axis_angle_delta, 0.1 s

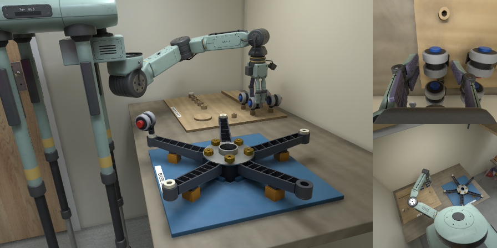R 751 -33 99, 0 3 -100, 0 100 3, 63. Base. Camera 181 -1066 419, 23 91 -35, 96 -26 -6

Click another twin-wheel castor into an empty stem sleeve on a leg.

position: 0.0 0.0 -1.0; rotation: -0.49 0.84 0.23 0.1
base: 0.0 0.0 0.0
